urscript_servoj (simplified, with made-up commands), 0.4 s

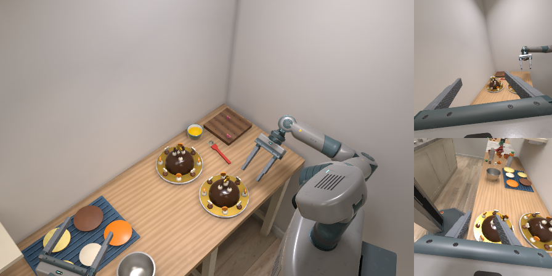R joints -41 46 47 120 -72 84 -69, 312 -439 1108, 30 71 -64, 92 -39 0, 70. L joints 44 28 -13 85 -68 78 -59, 684 133 1337, 11 -99 -7, -99 -10 -8, 128. Torso joints 932. Base. Camera 207 482 2342, 21 -63 -75, -93 -37 5
right: servoj([-0.7212, 0.8053, 0.8133, 2.0879, -1.2632, 1.4656, -1.2116])
right: rq_move(116)
left: servoj([0.7720, 0.4824, -0.2351, 1.4913, -1.1836, 1.3536, -1.0354])
left: rq_move(0)
set_torso([0.932])
set_base([0.000, 0.000, 0.0000])

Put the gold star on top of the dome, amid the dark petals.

halt
